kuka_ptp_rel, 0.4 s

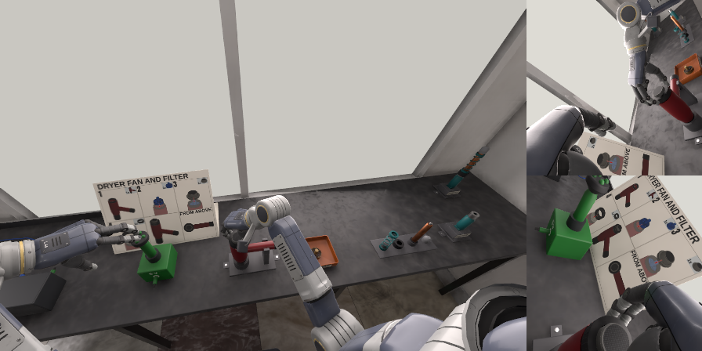R joints -23 20 2 90 19 -78 -31, 469 23 191, 0 0 -100, 60 80 0, 51, tips 15 14 124, 24 81 125, 6 80 125, -10 43 56, -22 42 51. L joints 59 26 -12 104 74 -115 -70, 396 313 337, 30 -22 -93, -42 85 -33, 96, tips 15 12 123, 24 -105 125, 6 -106 125, -10 -41 66, -21 -39 60. Torso joints 707. Base. Camera 115 -11 812, 71 -10 -69, -14 -99 0

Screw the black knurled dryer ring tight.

R: PTP_REL {A1 -12.38, A2 -1.22, A3 -2.15, A4 1.52, A5 -34.79, A6 -1.88, A7 56.83}
R: GRIP(36.9)
R: SET_thumb({thumb_x -0.7, thumb_y -15.5, thumb_z 5.5})
R: SET_index({index_x 0.2, index_y 8.3, index_z 1.7})
R: SET_middle({middle_x 0.0, middle_y 7.8, middle_z 2.7})
L: PTP_REL {A1 -0.04, A2 0.02, A3 -0.02, A4 -0.06, A5 -0.04, A6 0.05, A7 -0.01}
